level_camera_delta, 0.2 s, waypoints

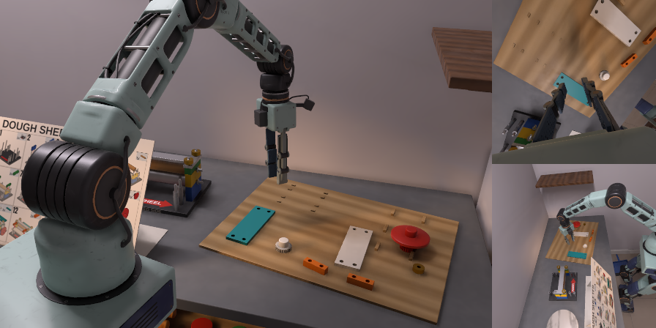R 91 559 1108, 6 99 -8, 41 -10 -91, 39. Base. Camera 1509, 1 44 90, 100 -2 0

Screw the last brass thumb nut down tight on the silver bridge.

R545507471496471502500 B500500500
